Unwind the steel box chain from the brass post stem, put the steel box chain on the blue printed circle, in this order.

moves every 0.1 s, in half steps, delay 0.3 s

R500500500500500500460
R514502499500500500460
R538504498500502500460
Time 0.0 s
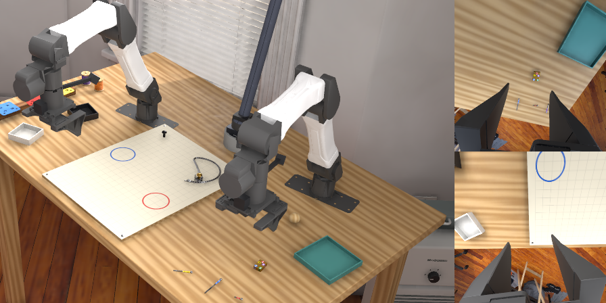C533 R415758654500600499583499444075 L539760572499600500584501445075

R572508498500504500477
R606508491498508502500
R627510486498512502500
R637512481496516502500
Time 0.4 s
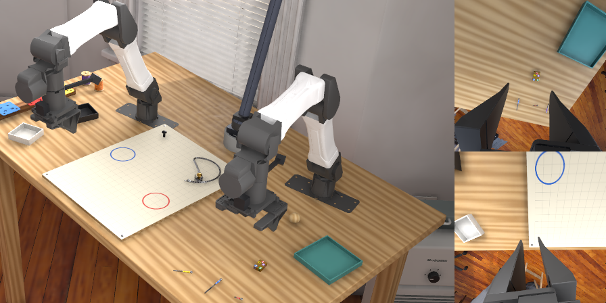C533 R420759655501600500583499445024 L539760572499600500584501445075

R641512477496518502500
R645514477496520504500
R647516477496520504500
R647520481496522504500
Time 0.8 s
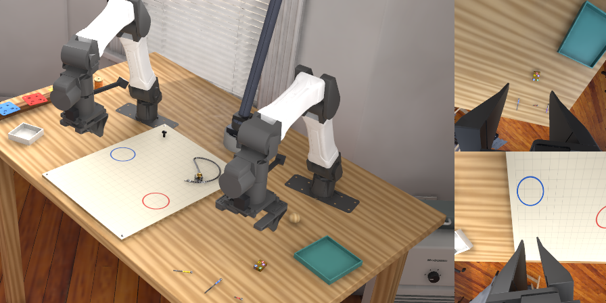C533 R438760654502600501583499445024 L539760572499600500584501445075

R647522481496522502500
R645524481496522502500
R647526479496522502500
R647532479498522502500
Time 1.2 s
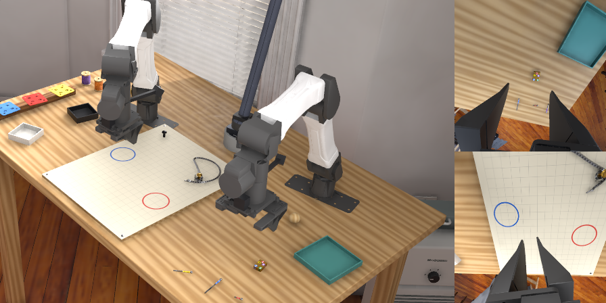C533 R464763652501600501582500442024 L539760572499600500584501445075

R647538479498524502500
R645540477
R643540477496522500500
R635542480496522500500
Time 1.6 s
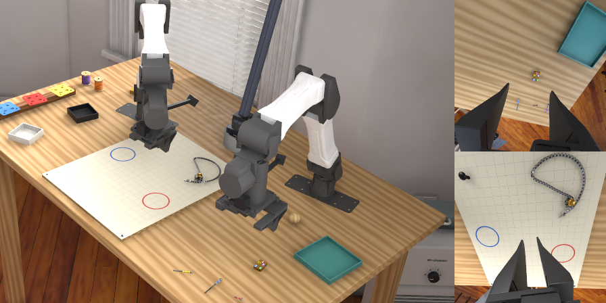C533 R486767650500600502579501439024 L539760572499600500584501445075

R615540481
R587534485496518500500
R557522486
R531512488
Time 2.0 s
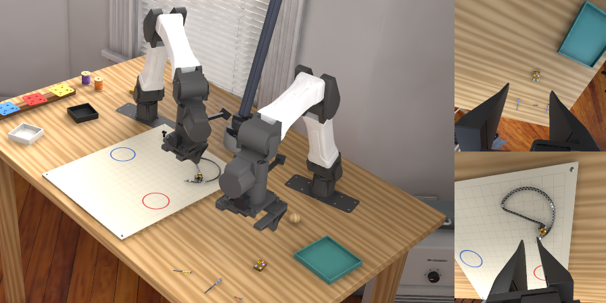C533 R507773649500600501576501435024 L539760572499600500584501445075

hold
hold
R504506494
R513516491
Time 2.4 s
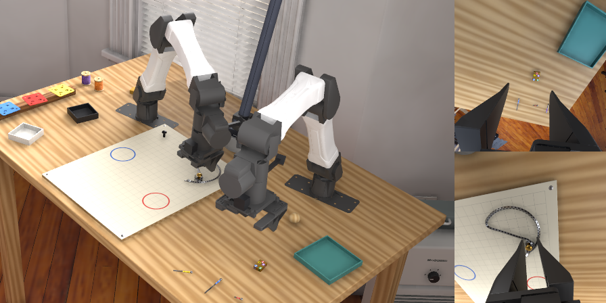C533 R514776648500600500573500431024 L539760572499600500584501445075

R525530488
R529538486
R529538486
R521532487
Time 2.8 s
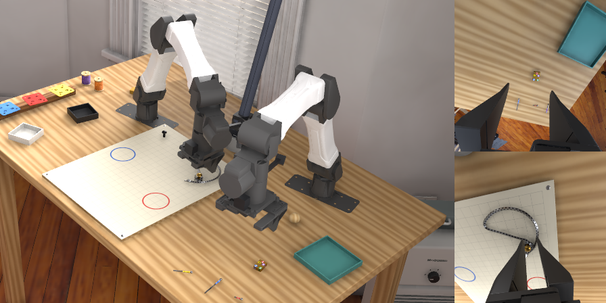C533 R515777648500600501572501431024 L539760572499600500584501445075

R513526487
R505518490
hold
hold
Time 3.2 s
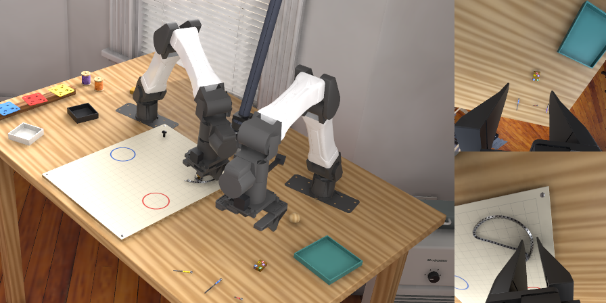C533 R519782647500600501572501431024 L539760572499600500584501445075

R502508494498502500476
hold
hold
hold
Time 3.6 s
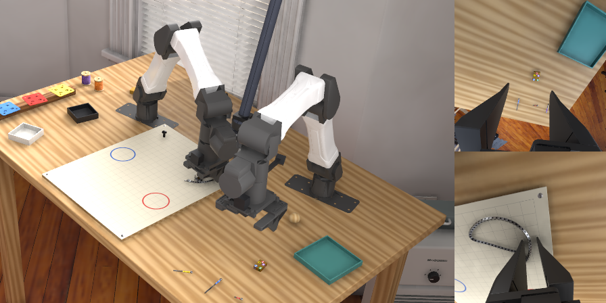C533 R519783646500600500572500431023 L539760572499600500584501445075

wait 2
R494490502500502502500
R494468502496502500500
R494430500488502495500
R494392500479502491500
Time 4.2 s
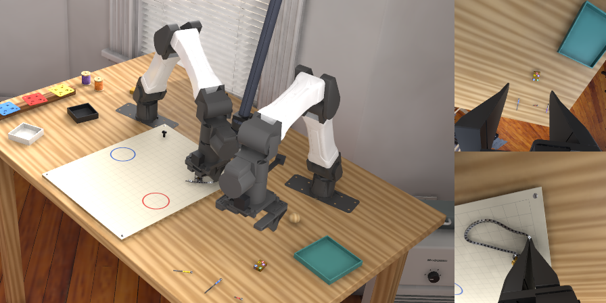C533 R520783645502600499572498430001 L539760572499600500584501445075

R496368498475502488500
R498362496473502486500
R498364492473502486500
R499366490475504486500
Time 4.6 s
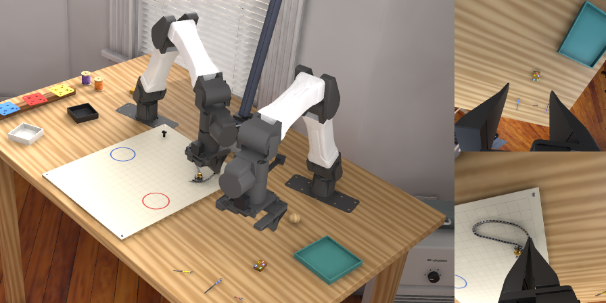C533 R519773645505600492571491431001 L539760572499600500584501445075

R497370486475504486500
R495374482475506488500
R487380479477508487500
R480382473479510487500
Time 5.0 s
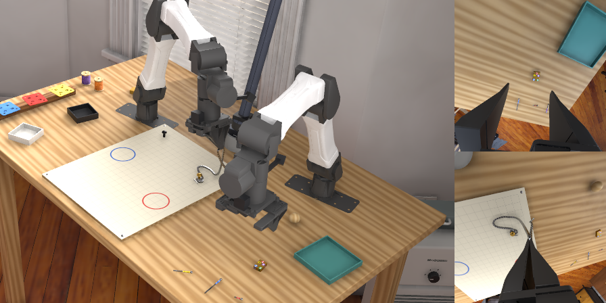C533 R520749641514595474569471433001 L539760572499600500584501445075

R470390468481514489500
R460398466483516491500
R442416470490520495500
R425436479496522498500
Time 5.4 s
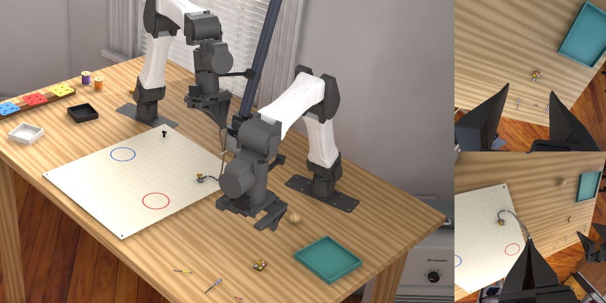C533 R518731636520589460564457436001 L539760572499600500584501445075

R408458500502526500500
R401476524506526502500
R407484554506522502500
R422484575504516500500
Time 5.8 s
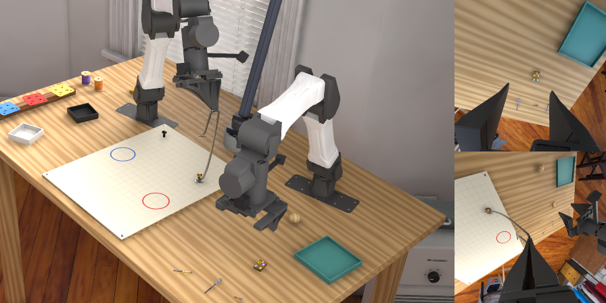C533 R509718630518585450555449434001 L539760572499600500584501445075

R451484589502508500500
R482486597500498498500
R516486597498486498500
R544488589496478498500
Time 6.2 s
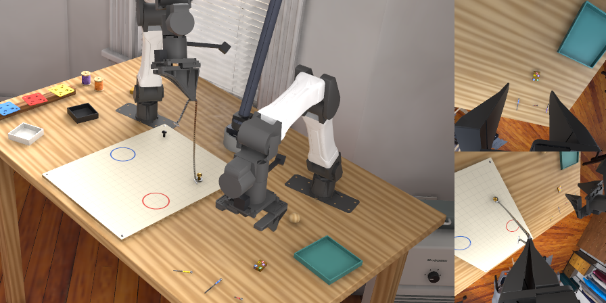C533 R496715639513586450549450428001 L539760572499600500584501445075

R568486570496470498500
R585486547496468496500
R591484514496470496500
R591484488496474496500
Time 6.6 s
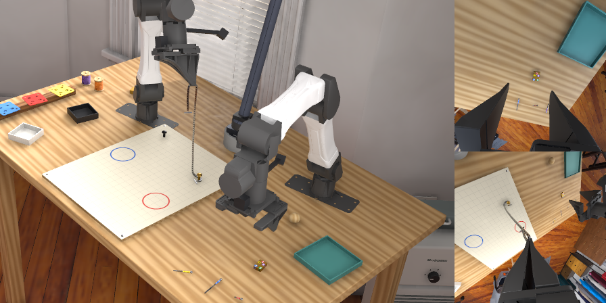C533 R499713651518585450554449433001 L539760572499600500584501445075

R576486469
R556488464496490496500
R532492472
hold
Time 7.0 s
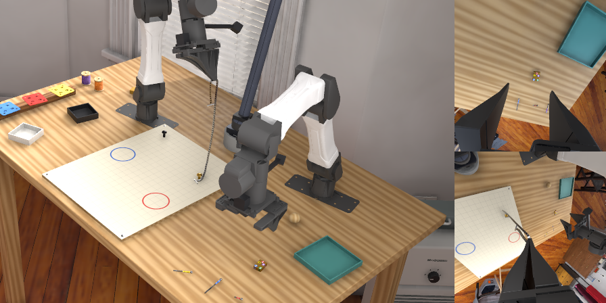C533 R513711654526583451563447443001 L539760572499600500584501445075

hold
hold
hold
hold
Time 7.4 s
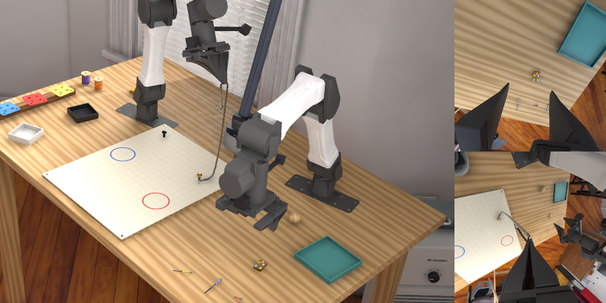C533 R518709650528582450564445446001 L539760572499600500584501445075

hold
hold
hold
hold
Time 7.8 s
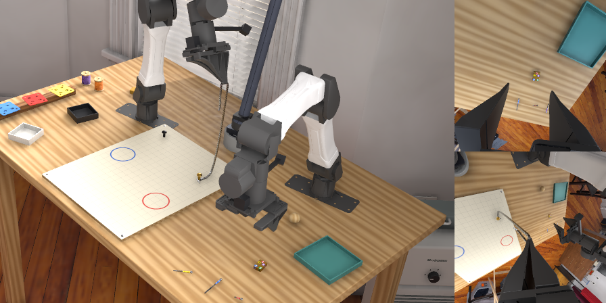C533 R518709650528582450564445446001 L539760572499600500584501445075

R507498490
R511498477498500498500
R509492451494504496500
R502484430490510493500
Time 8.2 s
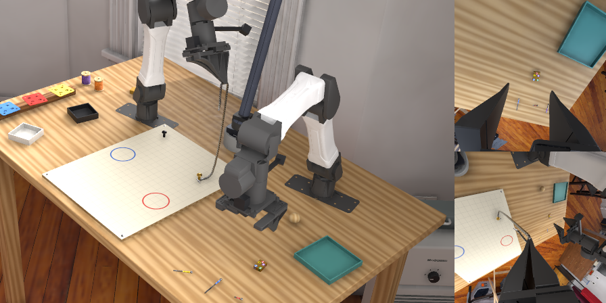C533 R518709649528582450564445446001 L539760572499600500584501445075

R483472413483516491500
R462462410479522489500
R437456426479526489500
R419456447481528491500
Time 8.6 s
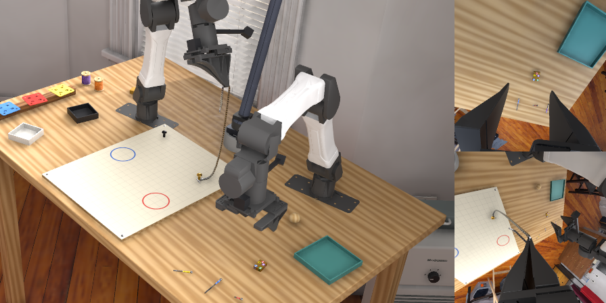C533 R518708641527580447561443445001 L539760572499600500584501445075

R403460484486528493500
R393462521490528495500
R387472551496528496500
R386482567500530498500
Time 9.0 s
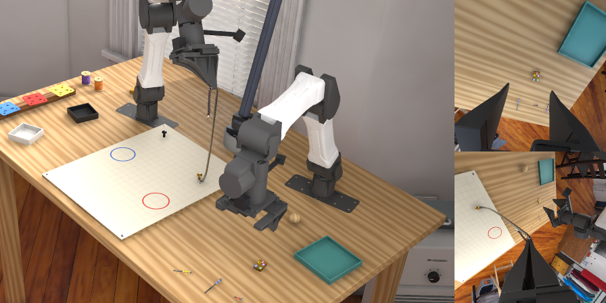C533 R508704633523575438552437443001 L539760572499600500584501445075

R389492577502532498500
R389500583506534500500
R387504585506538500500
R385504585504540498500
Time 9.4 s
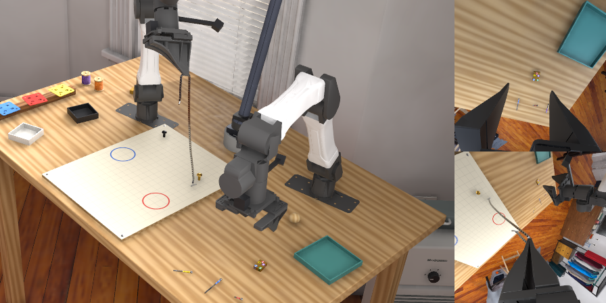C533 R488699640512572432541434437001 L539760572499600500584501445075

R387506583502544498500
R393508581500546498500
R408508574498544498500
R420506565496542498500
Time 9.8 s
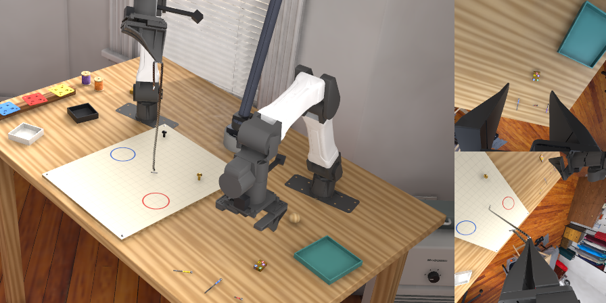C533 R470699652498572431527434430001 L539760572499600500584501445075

R433506554496538498500
R443504546496534498500
R454504535496528500500
R464502528496524500500
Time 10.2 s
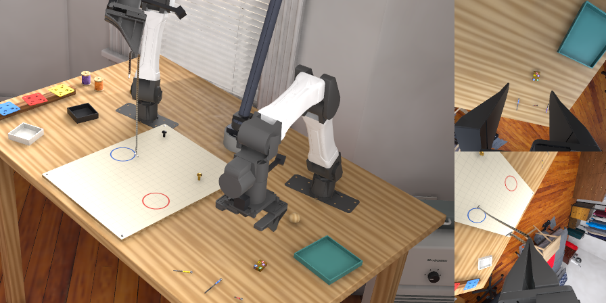C533 R456699663482571432511432427001 L539760572499600500584501445075

R473502520498518500500
R481500511
hold
hold
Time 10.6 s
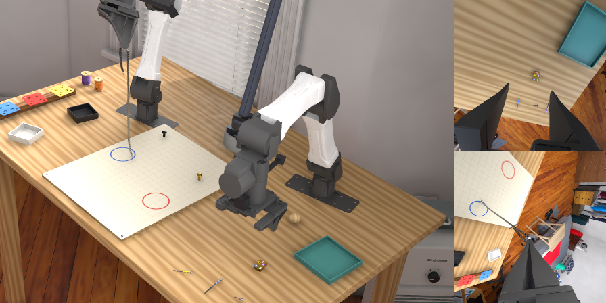C533 R450700668473570433502431428001 L539760572499600500584501445075

hold
hold
hold
hold
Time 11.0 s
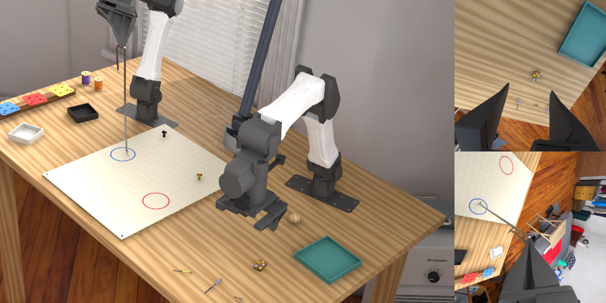C533 R449700669472569434500431428001 L539760572499600500584501445075

hold
hold
hold
hold
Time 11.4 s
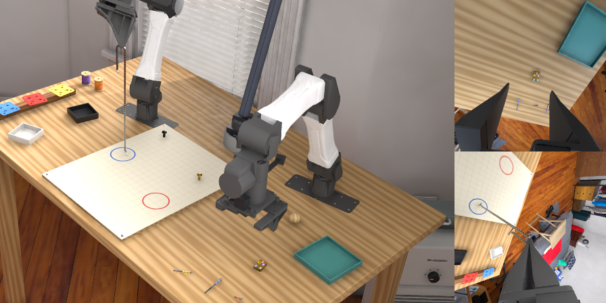C533 R449700669472569434500431428001 L539760572499600500584501445075

hold
hold
hold
hold
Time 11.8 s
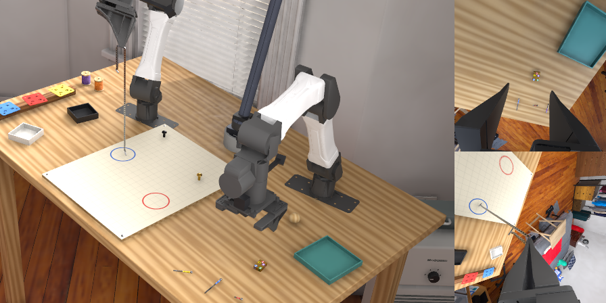C533 R449700669472569434500431428001 L539760572499600500584501445075

hold
hold
hold
hold
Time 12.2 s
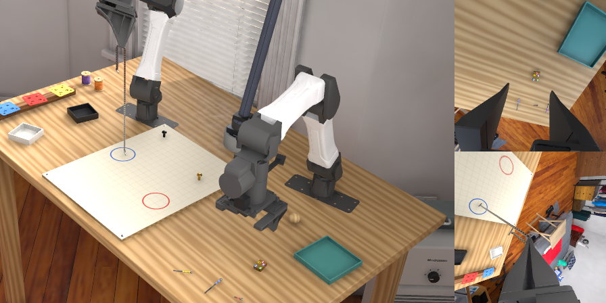C533 R449700669472569434500431428001 L539760572499600500584501445075

hold
hold
hold
hold
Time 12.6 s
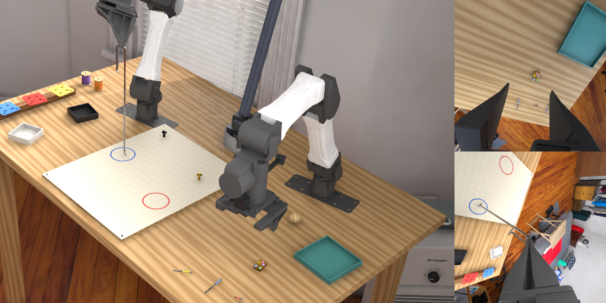C533 R449700669472569434500431428001 L539760572499600500584501445075

hold
hold
hold
R496528506508504496500
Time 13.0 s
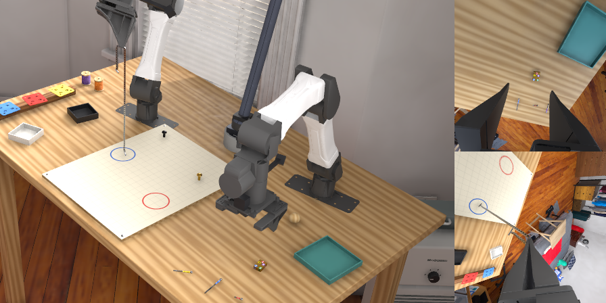C533 R449700669472569434500431428001 L539760572499600500584501445075

R495554510516506493500
R499568516515506491500
R509568519512502493500
R518560505510494495500
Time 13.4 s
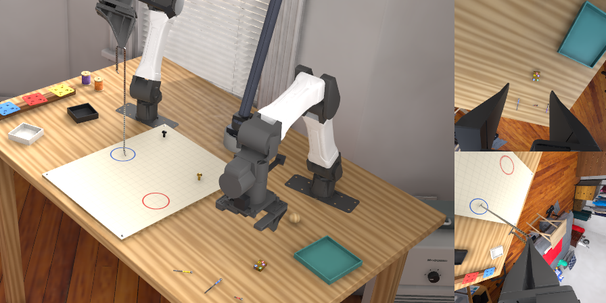C533 R448703669472572436498433426001 L539760572499600500584501445075

R523552485510488495500
R510548461512490495500
R491544450512496493500
R469542456512506495500
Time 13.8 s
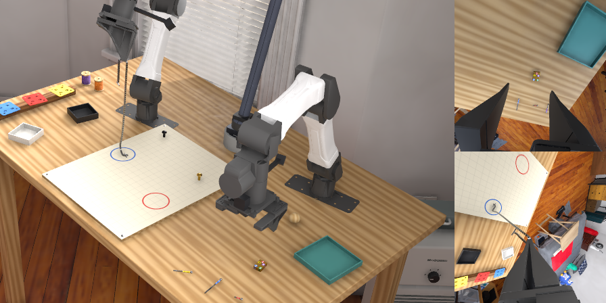C533 R451714672476578443498441420001 L539760572499600500584501445075

R456540471510514495500
R453542493506520496500
R455544513504524498500
R474546528500520498500
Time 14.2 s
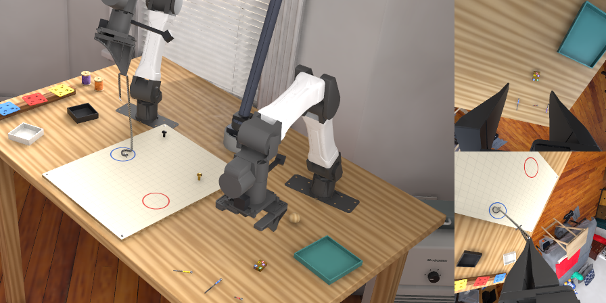C533 R449721667479584450495448415001 L539760572499600500584501445075

R492544535
R518546529496502500500
R535546516496490500500
R544548493502480498500
